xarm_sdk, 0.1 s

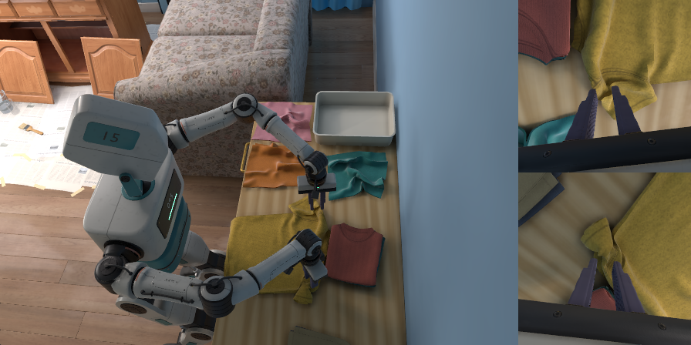R 576 -81 60, 1 0 -100, -59 81 -1, 26. L 574 208 60, 0 0 -100, -98 -17 0, 26. Base. Camera 656 -701 1493, -18 58 -79, 98 14 -11
right.set_servo_cartesian([575.9, -81.4, 60.2, -179.6, 0.4, -143.7])
right.set_gripper_position(176)
left.set_servo_cartesian([574.3, 207.6, 60.3, 179.8, 0.1, -80.0])
left.set_gripper_position(169)
base.move(0.0, 0.0, 0.0)

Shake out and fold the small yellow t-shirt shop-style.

right.set_servo_cartesian([576.2, -80.9, 80.3, -179.6, 0.3, -143.8])
left.set_servo_cartesian([575.0, 207.2, 79.9, 179.7, 0.1, -80.0])
base.move(-0.1, 0.0, 0.0)
